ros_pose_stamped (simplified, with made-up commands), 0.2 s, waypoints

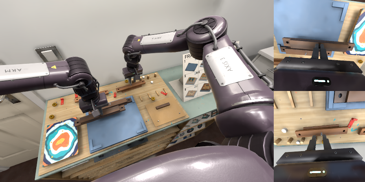R 628 -180 83, 14 1 -99, -4 100 0, 22. L 449 53 113, 0 0 -100, -2 100 0, 5. Base. Camera 129 -27 631, 58 -22 -78, -35 -94 0
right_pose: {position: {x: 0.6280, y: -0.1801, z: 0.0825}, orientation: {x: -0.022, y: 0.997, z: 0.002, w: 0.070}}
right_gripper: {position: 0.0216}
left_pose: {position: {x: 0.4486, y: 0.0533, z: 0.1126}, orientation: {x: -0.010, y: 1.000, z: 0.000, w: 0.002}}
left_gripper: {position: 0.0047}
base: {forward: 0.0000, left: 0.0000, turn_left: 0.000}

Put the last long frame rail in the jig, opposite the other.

right_pose: {position: {x: 0.6278, y: -0.1799, z: 0.0825}, orientation: {x: -0.022, y: 0.997, z: 0.002, w: 0.070}}
left_pose: {position: {x: 0.3998, y: 0.0276, z: 0.1119}, orientation: {x: -0.006, y: 1.000, z: 0.002, w: -0.002}}
left_gripper: {position: 0.0003}
base: {forward: 0.0001, left: -0.0001, turn_left: 0.000}
